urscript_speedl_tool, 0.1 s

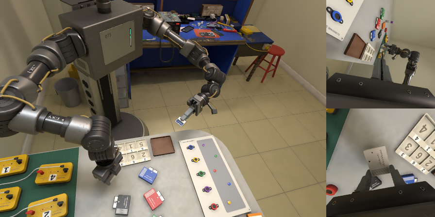R -138 732 283, 4 100 -3, 45 1 90, 49. L 155 642 530, -67 30 -68, -22 -95 -21, 2. Camera 801, 7 74 67, 100 -9 0

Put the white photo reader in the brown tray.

speedl(in_tool([-0.097, 0.142, -0.035, 0.07, -0.30, -1.69]), a=5) # right
rq_move(169) # right
speedl(in_tool([0.000, 0.000, 0.000, 0.00, 0.00, 0.00]), a=5) # left
rq_move(255) # left
